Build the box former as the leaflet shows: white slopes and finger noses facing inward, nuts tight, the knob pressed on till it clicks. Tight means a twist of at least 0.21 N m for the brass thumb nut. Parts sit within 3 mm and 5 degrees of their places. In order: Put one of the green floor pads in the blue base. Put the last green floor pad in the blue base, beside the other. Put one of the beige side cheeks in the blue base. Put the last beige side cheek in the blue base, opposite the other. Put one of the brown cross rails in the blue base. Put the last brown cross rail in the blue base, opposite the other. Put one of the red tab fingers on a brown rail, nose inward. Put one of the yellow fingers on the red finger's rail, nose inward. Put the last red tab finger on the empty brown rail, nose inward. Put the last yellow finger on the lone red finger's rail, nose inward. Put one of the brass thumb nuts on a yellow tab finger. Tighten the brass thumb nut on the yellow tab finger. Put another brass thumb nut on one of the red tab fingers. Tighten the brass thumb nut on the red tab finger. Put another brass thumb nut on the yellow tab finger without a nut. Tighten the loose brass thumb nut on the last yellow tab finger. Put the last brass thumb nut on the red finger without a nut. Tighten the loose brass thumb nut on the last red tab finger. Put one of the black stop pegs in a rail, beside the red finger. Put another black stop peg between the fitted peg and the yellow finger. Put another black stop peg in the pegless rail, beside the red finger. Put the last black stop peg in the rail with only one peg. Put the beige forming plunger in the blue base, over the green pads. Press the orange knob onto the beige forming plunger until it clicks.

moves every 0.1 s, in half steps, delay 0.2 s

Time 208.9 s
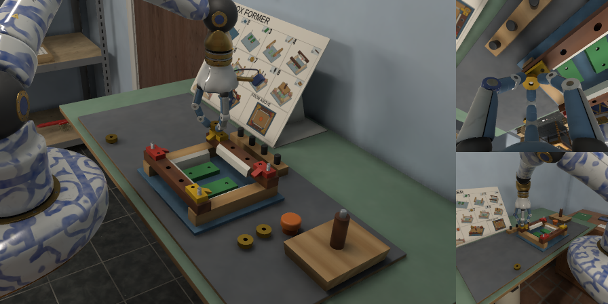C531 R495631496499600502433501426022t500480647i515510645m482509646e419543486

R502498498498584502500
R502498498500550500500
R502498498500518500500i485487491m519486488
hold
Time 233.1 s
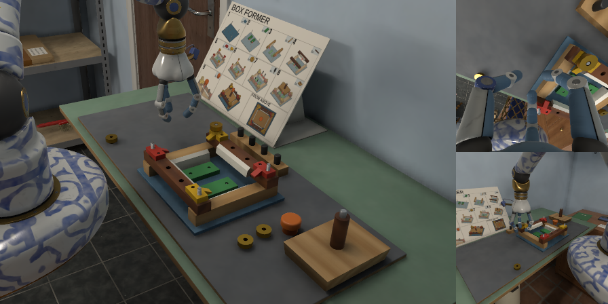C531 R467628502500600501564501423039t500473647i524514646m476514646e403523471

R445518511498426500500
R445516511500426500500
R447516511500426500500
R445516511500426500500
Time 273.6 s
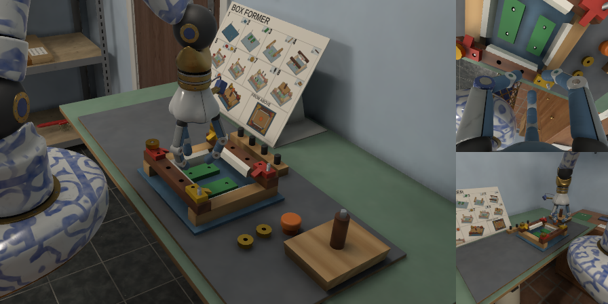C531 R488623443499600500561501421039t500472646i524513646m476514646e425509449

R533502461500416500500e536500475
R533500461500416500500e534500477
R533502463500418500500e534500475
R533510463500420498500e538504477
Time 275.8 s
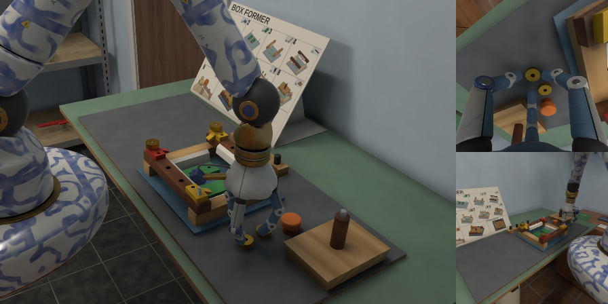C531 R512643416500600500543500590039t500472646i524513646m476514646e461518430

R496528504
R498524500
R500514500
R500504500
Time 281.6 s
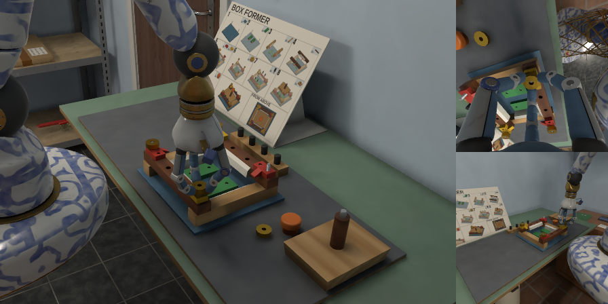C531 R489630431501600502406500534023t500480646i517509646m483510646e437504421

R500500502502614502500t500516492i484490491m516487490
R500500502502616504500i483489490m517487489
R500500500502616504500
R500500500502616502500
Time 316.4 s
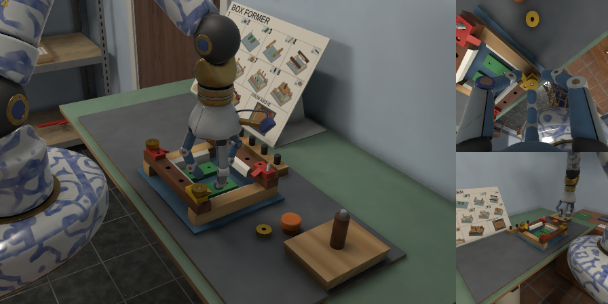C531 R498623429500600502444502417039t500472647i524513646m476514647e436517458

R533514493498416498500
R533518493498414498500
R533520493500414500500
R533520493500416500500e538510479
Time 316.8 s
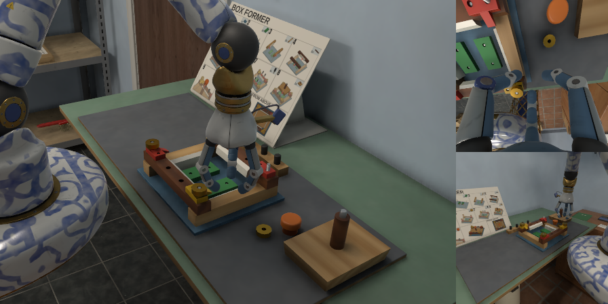C531 R505626428500600501506501400039t500472647i524513646m476513647e443516451

R533522493500416498500e536510481
R533522493500416498500
R533522491498414500500
R533522491498414500500
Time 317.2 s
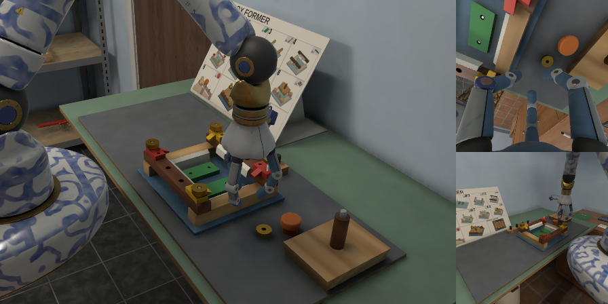C531 R512631426500600501564500423039t500472647i524513646m476513647e452518447

R529524492500422500500
R527532494500430500500
R520538496500446500500
R512538497500470498500
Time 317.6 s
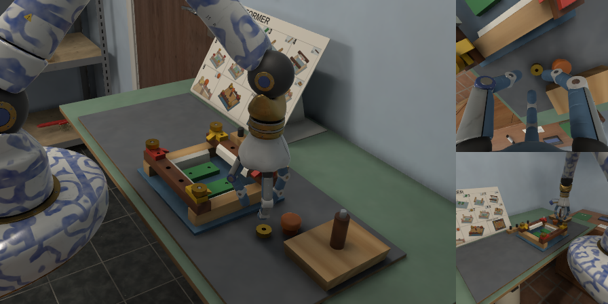C531 R519637424499600500596500472039t500472647i524513646m476513647e459521442

R504526498500488498500
R500512500
hold
hold
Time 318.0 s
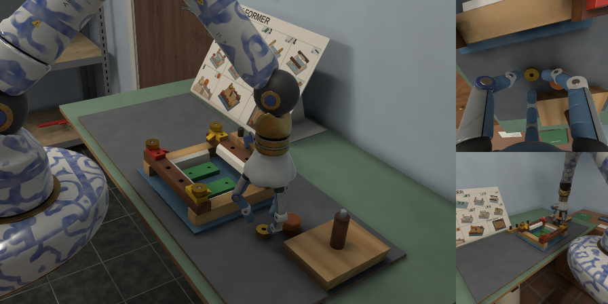C531 R520643424500600500599500487039t500472647i524513646m476513647e463524440

hold
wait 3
R498512502
R498524504
R498528502
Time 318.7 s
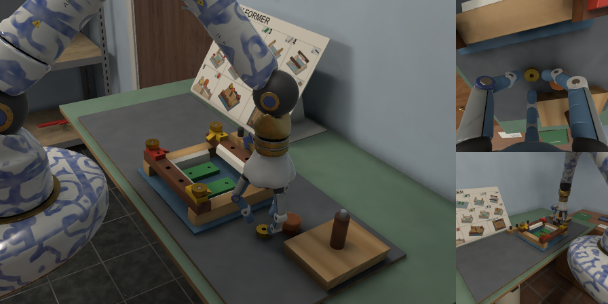C531 R520644424500600500599500486039t500472647i524513646m476513647e464525440

R500524500
R500514500
Re501506506
hold
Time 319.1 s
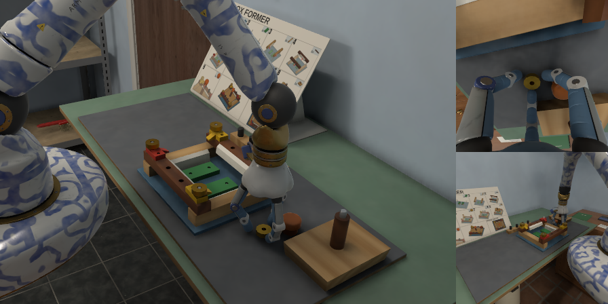C531 R520649424500600500599500486039t500472647i524513646m476513647e466527441

hold
Rt500504500i498499500m503499500
Rt500506500i496498500m505498500
R500500500t500506500m505497500
Rt500506500i496498500m505497500
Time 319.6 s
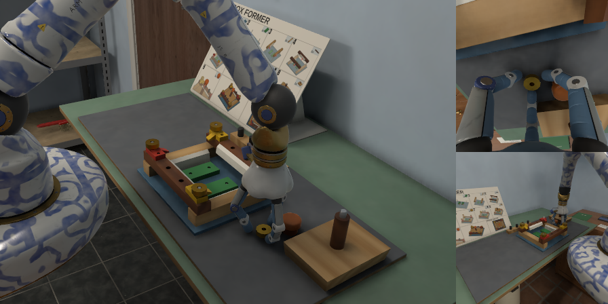C531 R520649425500600500599500486038t500473647i524513646m476513647e466527441

Rt500506500i496498500m501499500
Rt500501499i496498500
Ri496498500
Rt500505498i496498498m507496497
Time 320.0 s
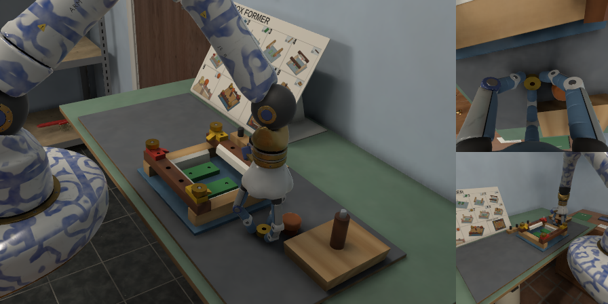C531 R520649425500600500599500486027t500480647i519511646m481511647e466527441

Rt500511496i491495495m513493494
Rt500513495i488493493m515492493
R500496500t500513495i486492493m516490492
R500480500i486492493
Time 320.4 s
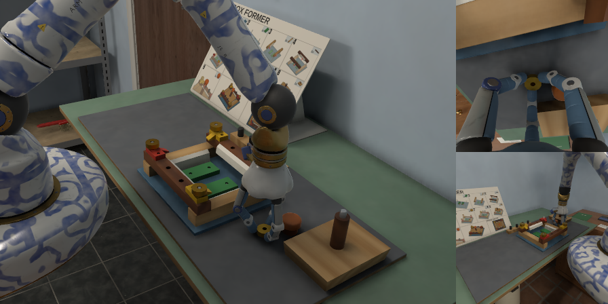C531 R520650425500600500599500486024t500482646i517510646m482511647e466527441

R500460500500496500500t500512495i485492493
R499444506500482500500
R501436512500462502500
R503448516500440502500t500513494i485492492m517489491
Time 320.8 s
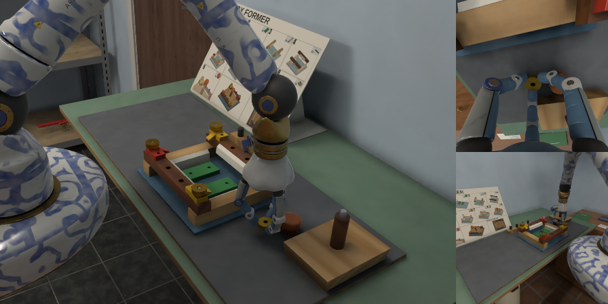C531 R520644425500600500599500489023t500483646i517509646m482511647e464525441

R504468522500424502500t500514493i483492491m519487490
R504480524500416502500t500516492i481491489m521486488
R504484526502414500500i480491489
R504484524502416500500
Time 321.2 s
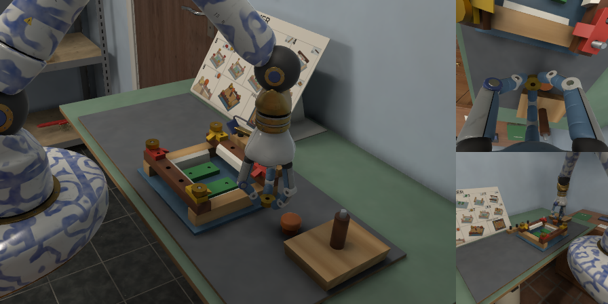C531 R521634430500600500590500544022t500483646i517509646m482511647e458519437

R504482524500414500500e495494490
R502484526500416500500e495494494
R502484526500416502500
R504482524500416500500
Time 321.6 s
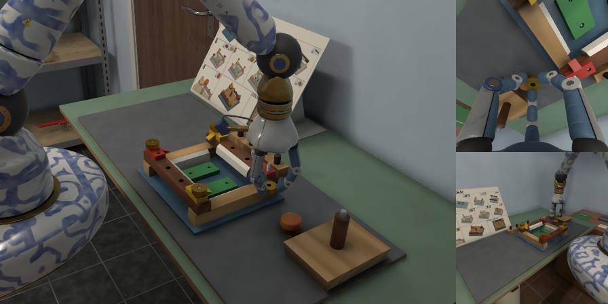C531 R521630434500600500552500585022t500483646i516510646m482511647e457517434

R504484524502416500500
R504484524502416500500
R504482524500414500500
R504482524500414500500
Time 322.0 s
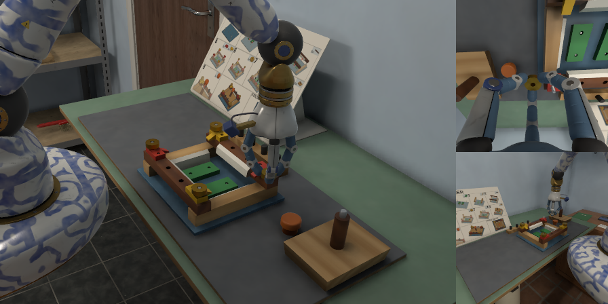C531 R522627441499600501483499599022t500483646i516510646m482511647e457516430

R502486526500416500500i481492490
R504488526502414500500
R504490524502414500500
R504492524500414500500
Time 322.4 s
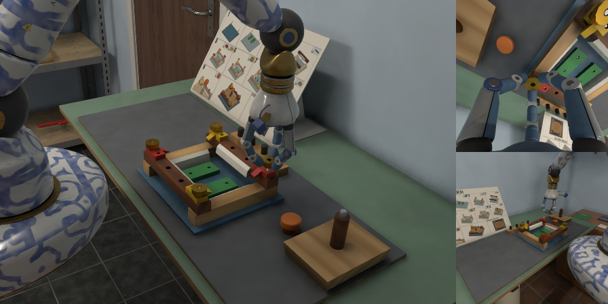C531 R522624445499600501433499574022t500483646i516510646m482511647e457515428

R502496526500414500500e506504499
R502500524502420500500
R502504520502428498500
R503514514502448498500
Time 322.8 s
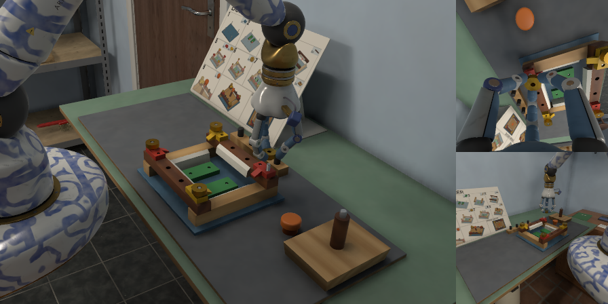C531 R523622451499600501402499518022t500483646i516510646m482511647e459516427

R501522510500472500500
R500516504500488500500
hold
hold
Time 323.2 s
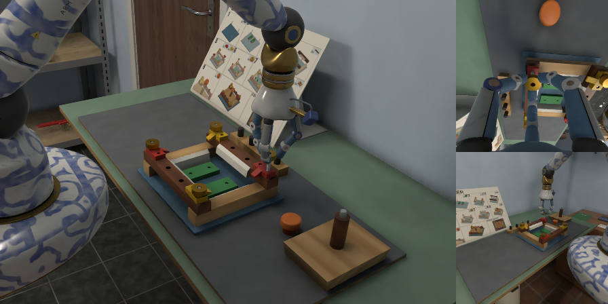C531 R524626454499600501401499485022t500483646i516510646m482511647e461518426

hold
Ri481493490m521487487
hold
hold
R502502500502500500500e505502488
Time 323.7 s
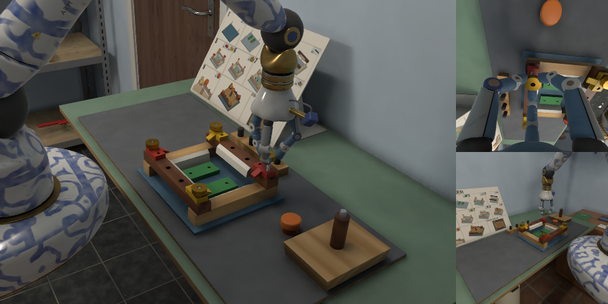C531 R523626454499600502401499485022t500483646i516510646m482511647e461518426

R502506500504500498500e508502483
R502508498e507504487
R500510500e507504491
R500510500
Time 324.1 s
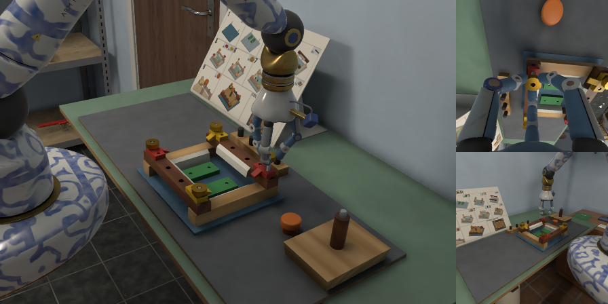C531 R524627454499600503401500485022t500483646i516510646m482511647e462518424

R500510500
R500510500
R500510502
R500506500
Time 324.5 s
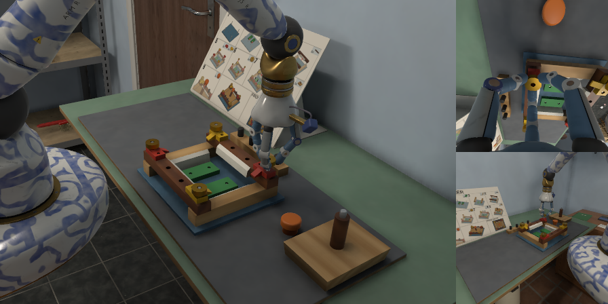C531 R524629454500600503401500485022t500483646i516510646m482511647e464519423

hold
hold
R500502500500534500500t500516492i481493491m522488488
R498500500500572502500
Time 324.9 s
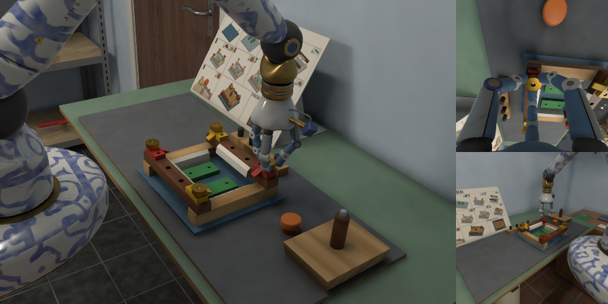C531 R524630454500600503401500485022t500483646i516511646m482511647e464520423

R498500500502596504500
R498502498502608504500
R496500500500612502500
R496500500500616504500
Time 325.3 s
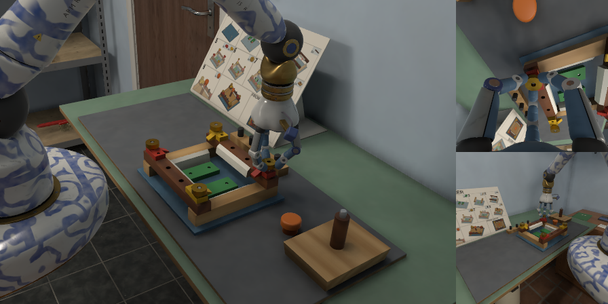C531 R524630453500600504408498539022t500484646i517510646m483513647e463519426

R496500502500616504500
R496500502500612504500i479494490m521486488
R496500502500614502500e487502535
R498500502500614502500
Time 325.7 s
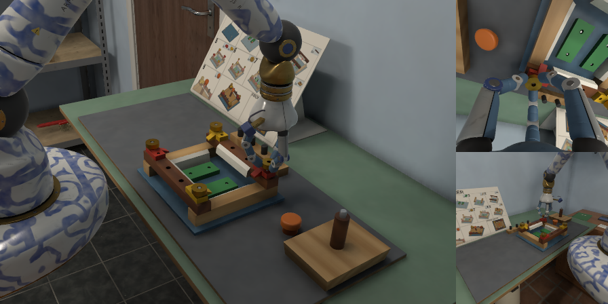C531 R523630453500600503480497598022t500484646i517510646m483512647e460519433

R498500504502614504500
R500500504502614504500
R500500504500612504500
R502500504500612502500
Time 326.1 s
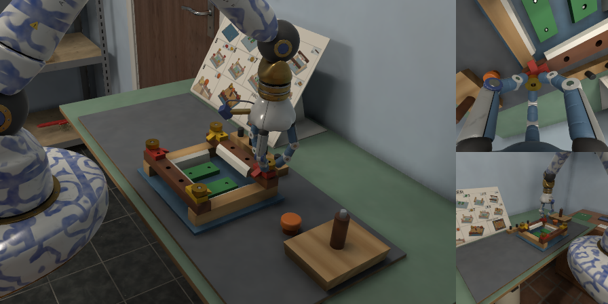C531 R522630453500600504561497579022t500484646i516511646m482512647e458519439

R502500502500612502500
R502500502502614502500e491512537
R504500502502614504500
R504500500500614504500
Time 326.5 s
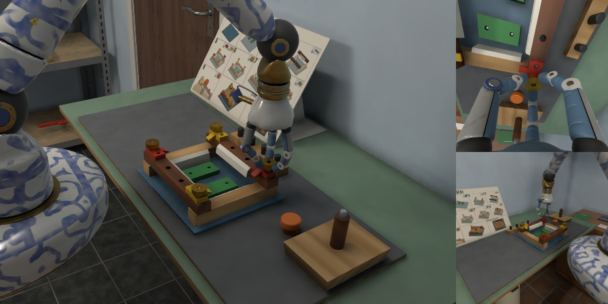C531 R522630454500600503598500517022t500484646i516511646m482512647e456520444

R504500500500614502500
R504502498500614502500
R504500498500614502500
R504500496500614504500
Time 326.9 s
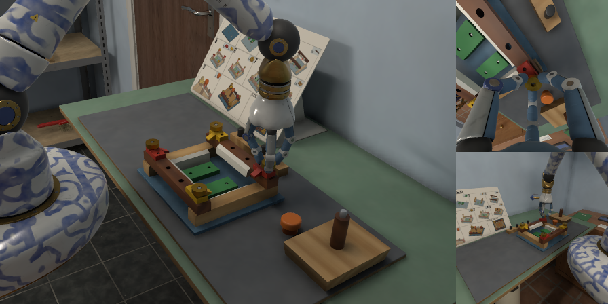C531 R523630455500600504578502437022t500484646i516511646m482512647e454523452

R502500496500612504500i479495490
R503500494500614502500e493524536
R503500494500614502500
R501500494500614502500
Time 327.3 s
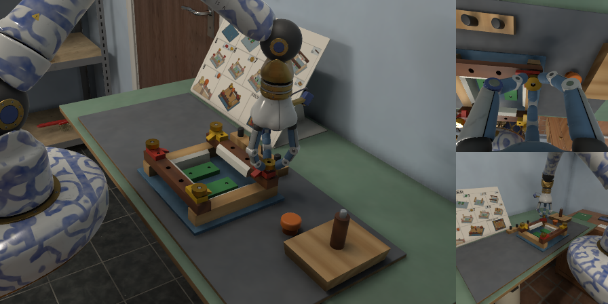C531 R523631455499600503504503400022t500484646i516511646m482512647e453527459

R501500494500614504500
R499500494500614504500
R499500494500614504500
R499500494500612502500e493530530
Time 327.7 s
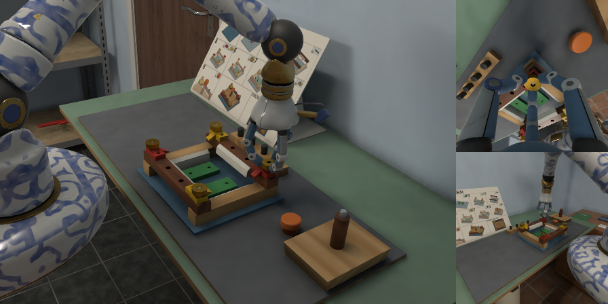C531 R524631454500600504420502440022t500484646i516511646m482511647e451534467

R499500494500602502500
R496500496500586502500
R498500496500552502500i481494491m523488487
R498498498
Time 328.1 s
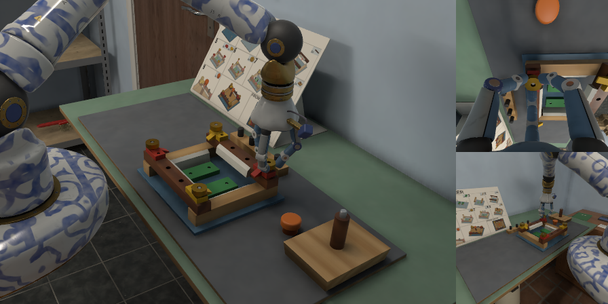C531 R524631454500600504401500511022t500484646i515512646m481512647e450539472

hold
hold
Rt500508496i490497496m512493494
R498500498500492500500t500501500i499500500m501500500
R498500500500462500500t500499500i501500500m499500500
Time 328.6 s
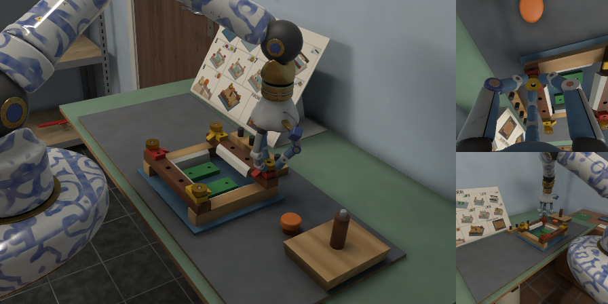C531 R524631454500600503402500519022t500484646i515512646m481512647e450540472

R498500502500428498500t500498500i502501500m499501500
R498500502500402498500i502501500
R498500502498390498500t500498499i503501499m499502499e504478478
R500500502500386496500t500494499i504501500m497502499
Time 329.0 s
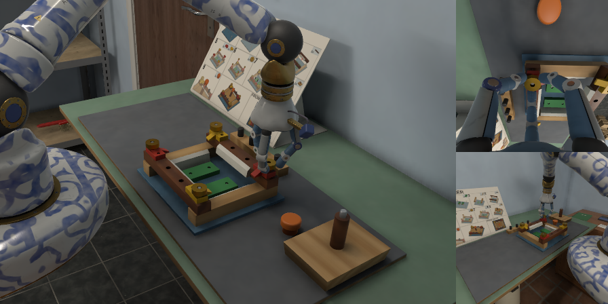C531 R524631454500600504402501482027t500481647i517513647m478512648e451538470

R498498502500384496500t500493499m499500499
R498498500500386496500t500494500i503500501e504476474
R498500500500384498500t500498501m501499500
R498500500500386498500t500501501
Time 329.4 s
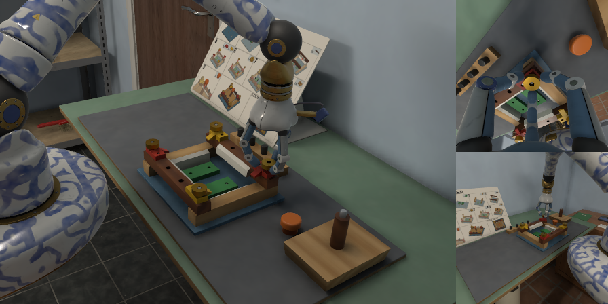C531 R523631454500600503449503414035t500475646i520513646m477514647e451532465

R500498498500386496500
R500498498500384496500
R500500500500386498500
R500500500500386498500e508486473
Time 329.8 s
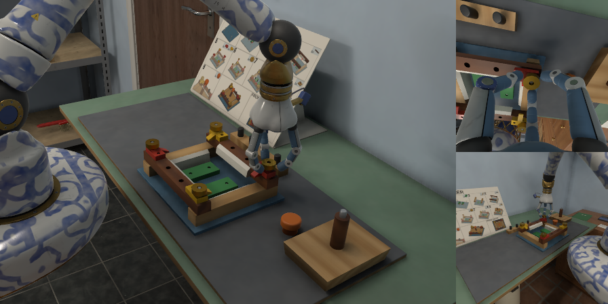C531 R523631454500600503543503410035t500475647i522513647m478513647e453526456

R500500500500386496500
R500500500500384496500
R500498500500386498500
R500498500500386498500
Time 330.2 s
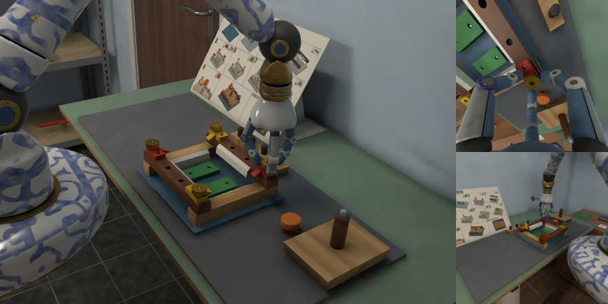C531 R523631454500600503593501463035t500475647i522513647m478513647e455523451

R500500502500384496500
R500500500500386496500
R500498500500386498500e508496475
R500498500500386498500
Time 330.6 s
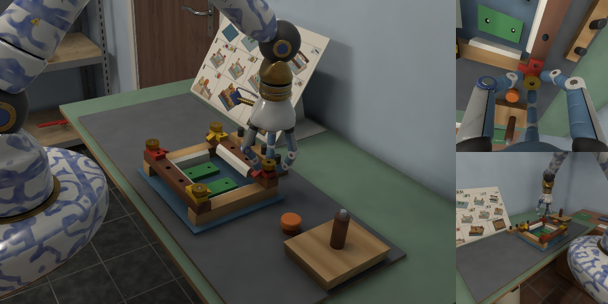C531 R523631454500600504588498547035t500475647i522513647m478513647e457521444

R500500500498386496500
R500500500498386496500
R500500500500384498500
R500500500500386498500
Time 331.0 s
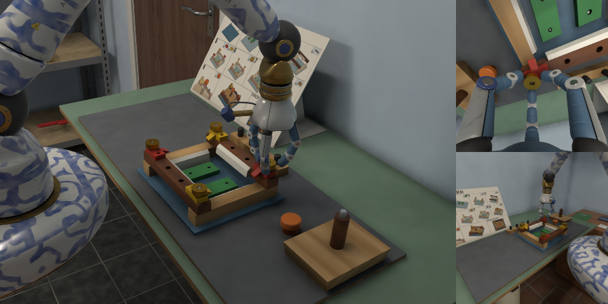C531 R523631454500600503511497599035t500475647i522513647m478513647e459519436

R500500500500386496500
R500498502500386496500
R500498500500386496500e508500477
R500500500498386496500
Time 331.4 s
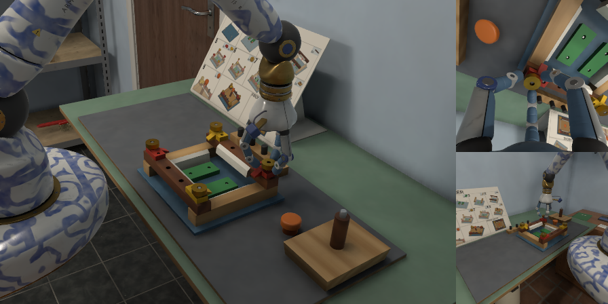C531 R523631454500600504440497580035t500475647i522513647m478513647e461519431

R500500500498386496500
R500500500500398498500
R500500500500416498500e513504467
R500500500500450498500
